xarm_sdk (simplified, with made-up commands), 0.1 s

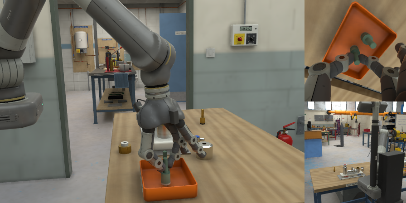R 506 -403 64, 9 4 -99, 94 33 10, 5, tips 0 -13 174, 30 95 176, 0 15 175, -30 105 172. Camera 304 -1018 349, 27 95 -19, 96 -28 -3
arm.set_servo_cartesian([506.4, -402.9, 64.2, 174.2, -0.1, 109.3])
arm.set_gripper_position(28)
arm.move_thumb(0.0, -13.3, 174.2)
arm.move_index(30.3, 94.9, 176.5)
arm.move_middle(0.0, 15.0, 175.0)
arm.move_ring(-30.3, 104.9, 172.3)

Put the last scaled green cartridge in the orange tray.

arm.set_servo_cartesian([506.5, -403.0, 63.0, 174.2, -0.1, 109.8])
arm.move_thumb(0.0, -14.3, 174.2)
arm.move_index(30.3, 94.9, 176.6)
arm.move_middle(0.0, 16.0, 175.0)
arm.move_ring(-30.3, 105.8, 172.4)
